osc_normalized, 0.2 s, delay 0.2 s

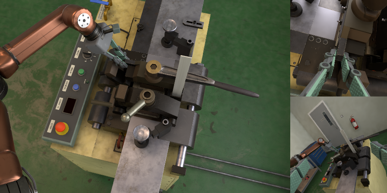R 496 -55 1342, 6 100 -7, 95 -8 -30, 138. L 367 702 1023, 45 -25 -86, -47 -88 1, 16. Camera 319 150 2067, 8 35 -93, 97 -24 0

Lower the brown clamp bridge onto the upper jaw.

[0.000, -0.002, 0.000, 0.000, 0.000, -0.001, -1.00, -0.007, 0.002, 0.022, 0.001, 0.004, 0.001, 0.42]
